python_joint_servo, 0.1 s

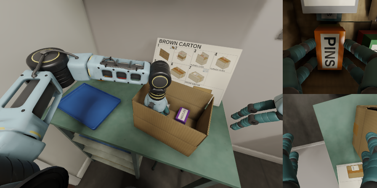R joints 94 62 -61 124 111 -115 -10, 354 -230 239, 0 0 -100, 23 97 0, 112, tips 18 -66 131, 19 66 131, -19 66 131, -19 -66 131. L joints 97 30 -97 108 95 -85 153, 420 63 81, 0 1 -100, -24 -97 -1, 40, tips 18 28 131, 19 -28 131, -19 -28 131, -19 28 131. Torso joints 661. Base. Head 18 46. Camera 131 24 513, 66 22 -72, 31 -95 0
right.servo_j([1.637, 1.089, -1.070, 2.162, 1.930, -2.010, -0.181])
right.gripper.move(0.112)
right.move_thumb(0.018, -0.066, 0.131)
right.move_index(0.019, 0.066, 0.131)
right.move_middle(-0.019, 0.066, 0.131)
right.move_ring(-0.019, -0.066, 0.131)
left.servo_j([1.696, 0.531, -1.691, 1.879, 1.650, -1.488, 2.672])
left.gripper.move(0.040)
left.move_thumb(0.018, 0.028, 0.131)
left.move_index(0.019, -0.028, 0.131)
left.move_middle(-0.019, -0.028, 0.131)
left.move_ring(-0.019, 0.028, 0.131)
torso.move(0.661)
base.move(0.000, 0.000, 0.000)
head.move(0.317, 0.795)

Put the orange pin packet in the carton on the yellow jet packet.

left.servo_j([1.679, 0.532, -1.702, 1.883, 1.628, -1.471, 2.675])
left.gripper.move(0.025)
left.move_thumb(0.018, 0.018, 0.128)
left.move_index(0.019, -0.012, 0.126)
left.move_middle(-0.019, -0.011, 0.126)
left.move_ring(-0.019, 0.012, 0.126)
